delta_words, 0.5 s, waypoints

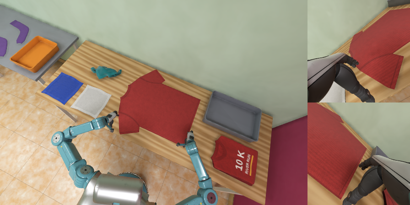R 355 1193 270, 0 100 1, 41 0 91, 96, tips 15 -12 123, 21 106 124, 4 106 125. L -213 1145 386, 5 100 -6, -33 -4 -94, 96, tips 15 12 123, 21 -106 124, 4 -106 125. Base. Camera 1296, 7 90 44, 100 -8 0

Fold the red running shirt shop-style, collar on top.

R right 0t500500500i500500500m500500500 L right 56 down 49 near 24 tipaway 4 cw 5 tipleft 2 B500500500
